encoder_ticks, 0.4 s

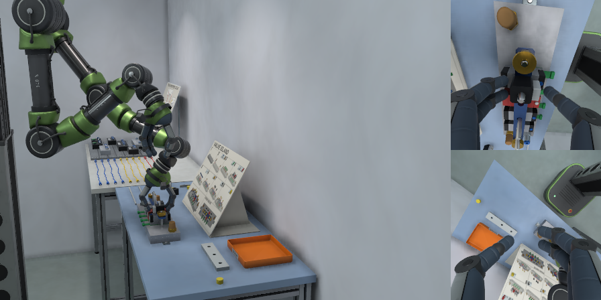R joints 18 -7 137 -17 -93 -160, 398 -360 1145, 0 0 -100, -70 71 0, 35, tips 0 -26 146, 12 26 146, -12 26 147. L joints -42 36 32 21 -104 43, 426 -122 893, 0 14 -99, -100 0 0, 52, tips 0 35 145, 12 -34 147, -12 -34 146. Torso joints 812. Base. Camera 174 -1782 1453, 29 94 -21, 96 -29 0
2257,1973,3605,1857,986,232,35,0,-26,146,12,26,146,-12,26,147,1570,2461,2418,2288,869,2542,52,0,35,145,12,-34,147,-12,-34,146,812,0,0,2048

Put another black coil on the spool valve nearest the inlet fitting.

2257,1973,3606,1856,986,232,35,0,-26,146,12,26,147,-12,26,147,1570,2388,2578,2293,825,2559,53,0,36,145,12,-34,147,-12,-34,146,812,0,0,2048
